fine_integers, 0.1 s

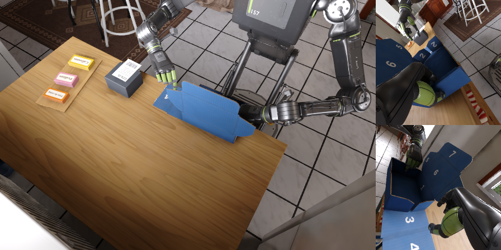R 446 -209 118, 19 34 -92, 47 80 38, 30, tips 15 16 124, 15 78 126, 7 43 74, -10 40 66, -22 39 59. L 408 104 48, 5 -12 -99, -4 99 -12, 1, tips 15 -34 124, 17 -56 125, 6 -44 64, -10 -42 59, -22 -41 53. Base. Camera 981 212 918, -44 -28 -85, -54 84 0
44565,-20897,11822,7828,28877,5791,2975,1513,1587,12444,1521,7778,12556,654,4347,7402,-988,4015,6592,-2162,3888,5915,40826,10350,4816,-651,30871,-1838,53,1476,-3430,12444,1654,-5559,12482,642,-4405,6430,-962,-4168,5852,-2168,-4086,5313,0,0,0

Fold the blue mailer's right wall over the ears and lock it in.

48840,-21833,9990,10101,27907,5418,3019,1515,1597,12445,1535,7814,12556,655,4348,7413,-995,4038,6558,-2083,3929,5959,40763,10306,4710,-639,30900,-1866,31,1579,-4101,12270,1746,-5125,12365,635,-4390,6580,-969,-4163,5852,-2141,-4089,5324,-7,4,2
